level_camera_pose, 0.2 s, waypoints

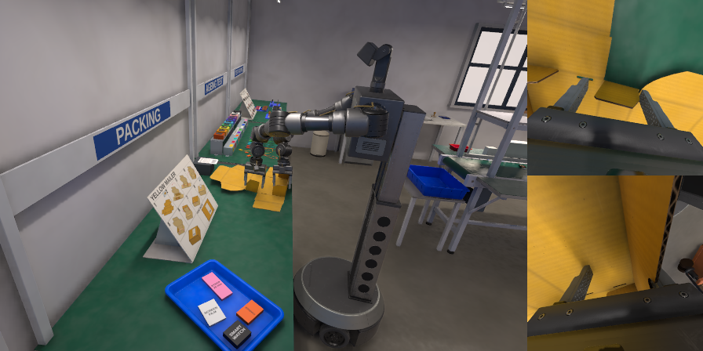R 164 753 1497, 2 93 -36, 98 -9 -19, 80. L 3 719 1427, -1 100 0, -98 -2 19, 85. Base. Camera 774, 3 42 91, 100 -8 0
R541688624502593464598491481080 L501680607499600500402498519085 B500500500

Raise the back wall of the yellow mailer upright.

R542692624508593464597485481080 L512672605500600500402500519084
